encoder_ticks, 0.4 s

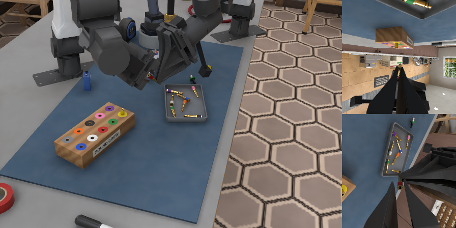R joints -4 10 103 65 45 -9, 349 -204 120, 8 71 -70, -13 70 70, 17. L joints 51 25 99 -3 62 -25, 352 -171 104, 10 -89 -44, 99 4 15, 5. Camera 1022 -548 583, -68 42 -60, 50 87 4
2002,2166,3215,2785,2555,1947,17,2634,2331,3169,2010,2750,1761,5

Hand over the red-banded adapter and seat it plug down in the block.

2005,2165,3217,2779,2552,1952,0,2634,2331,3169,2010,2750,1761,0
